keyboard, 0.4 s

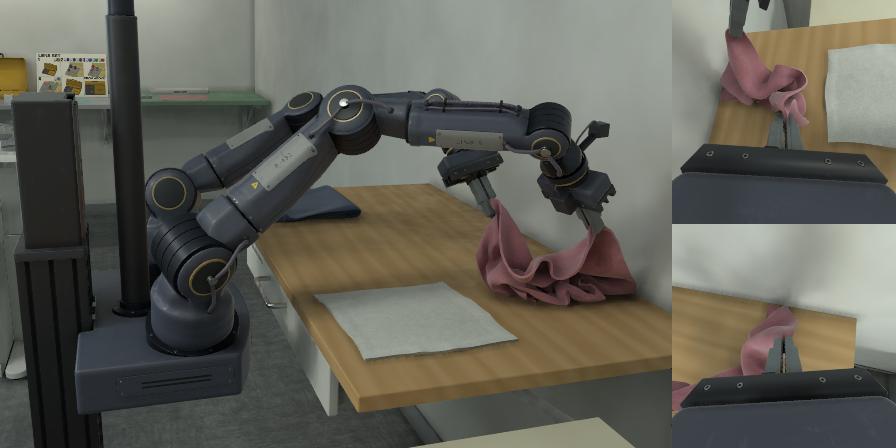R 451 319 1136, 55 75 37, 56 0 -83, 3. L 303 331 1259, 40 78 -49, -91 26 -33, 3. Base. Camera 1354, 1 28 96, 100 -3 0

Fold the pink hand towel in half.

R> a16 r43 w2 i2 e3 l3 x2 L> a4 r43 w40 i6 q2 l5 x3
